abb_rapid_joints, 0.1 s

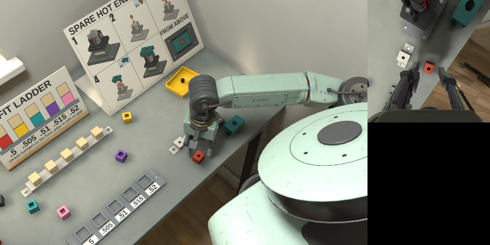R joints 80 104 -71 139 -66 91 -67, 518 -32 857, 0 0 -100, -78 -63 -1, 44. Torso joints 562. Base. Camera 8 360 1919, 47 -31 -82, -55 -83 0
MoveAbsJ [79.8,103.8,-70.6,139.0,-66.4,91.4,-67.3], vmax, fine, tool0;
g_MoveTo 44.0;
Set_torso [562.0];
Set_base [0.0,0.0,0.0];

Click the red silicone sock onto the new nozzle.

MoveAbsJ [77.8,99.0,-69.1,139.0,-68.1,96.2,-92.0], vmax, fine, tool0;
